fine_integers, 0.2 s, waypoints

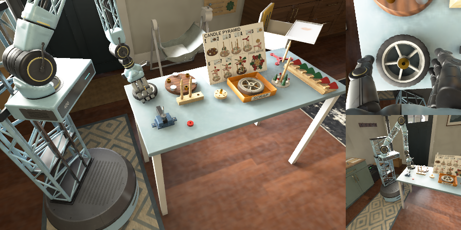R 381 337 37, 31 13 -94, 39 -92 0, 152, tips 0 -91 176, 30 88 178, 0 89 178, -30 88 178. Base. Camera 696 -636 803, -11 70 -70, 99 13 -3
38104,33744,3657,-29743,-5997,-5136,15230,0,-9058,17600,3034,8830,17827,0,8875,17814,-3034,8795,17808,0,0,0

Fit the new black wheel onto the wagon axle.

38091,33740,3702,-29730,-5996,-5128,14127,0,-8291,17599,3034,8243,17810,0,8245,17794,-3034,8093,17803,26,4,0
